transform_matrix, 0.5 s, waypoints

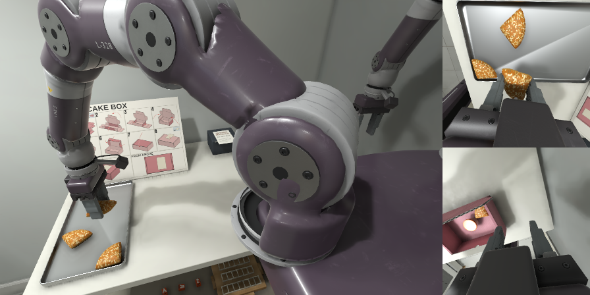R 415 -321 1067, 0 0 -100, -19 -98 0, 50. L 392 523 966, 0 0 -100, 99 -16 0, 42. Base. Camera -102 312 1418, 82 -22 -53, -26 -97 -1
right matrix: 0.981 -0.192 -0.003 0.415 -0.192 -0.981 0.003 -0.321 -0.004 -0.003 -1.000 1.067; gripper: 0.050
left matrix: 0.164 0.986 -0.001 0.392 0.986 -0.164 -0.004 0.523 -0.004 -0.001 -1.000 0.966; gripper: 0.042
base: 0.000 0.000 0.000

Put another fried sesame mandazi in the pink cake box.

right matrix: 0.981 -0.192 -0.003 0.415 -0.192 -0.981 0.004 -0.322 -0.004 -0.004 -1.000 1.067
left matrix: 0.293 0.956 -0.003 0.387 0.956 -0.293 -0.002 0.409 -0.003 -0.002 -1.000 0.969
